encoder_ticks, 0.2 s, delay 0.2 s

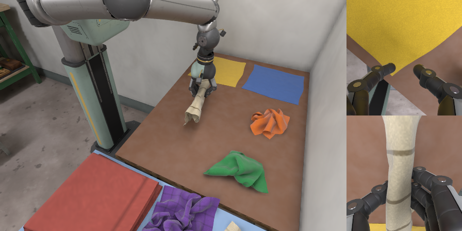R joints 102 8 -113 88 -70 15 -25, 524 -15 904, -4 -1 -100, -97 -24 4, 5, tips 0 -23 144, 23 4 145, 0 0 146, -23 -2 145. L joints 114 50 -127 121 -67 3 -67, 443 268 899, 0 1 -100, 71 -70 0, 27, tips 0 23 145, 23 -102 129, 0 -21 147, -23 -103 129. Torso joints 726. Base. Camera 737 -655 1429, -34 63 -70, 89 45 -2
3212,2144,765,3050,1247,2216,1768,5,0,-23,144,23,4,145,0,0,146,-23,-2,145,3340,2615,604,3430,1285,2080,1283,27,0,23,145,23,-102,129,0,-21,147,-23,-103,129,726,0,0,2048

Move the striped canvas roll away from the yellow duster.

3236,2164,715,2997,1243,2343,1683,0,0,-21,143,23,5,145,0,-3,145,-23,-3,146,3340,2616,604,3431,1284,2080,1283,26,0,23,145,23,-102,129,0,-22,147,-23,-103,128,726,0,0,2048
